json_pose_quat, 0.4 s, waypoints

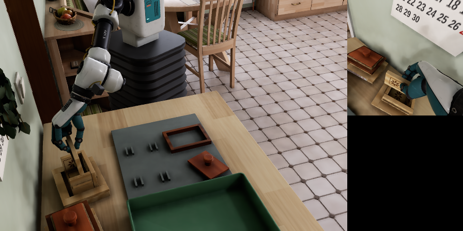R 482 -677 1018, 22 -8 -97, -25 -97 3, 8, tips 17 41 122, 23 64 123, 4 64 123, -10 40 66, -21 39 59. Base. Camera 1314 -1026 1679, -62 55 -56, 69 72 -5
{"arm": {"position": [0.482, -0.677, 1.018], "rotation": [0.029, 0.986, -0.122, 0.114], "gripper": 0.008, "thumb": [0.017, 0.041, 0.122], "index": [0.023, 0.064, 0.123], "middle": [0.004, 0.064, 0.123], "ring": [-0.010, 0.040, 0.066], "little": [-0.021, 0.039, 0.059]}, "base": [0.000, 0.000, 0.000]}

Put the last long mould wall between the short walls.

{"arm": {"position": [0.443, -0.720, 1.010], "rotation": [0.047, 0.976, -0.098, 0.190], "gripper": 0.000, "thumb": [0.018, 0.050, 0.118], "index": [0.022, 0.059, 0.122], "middle": [0.004, 0.059, 0.122], "little": [-0.021, 0.039, 0.060]}}
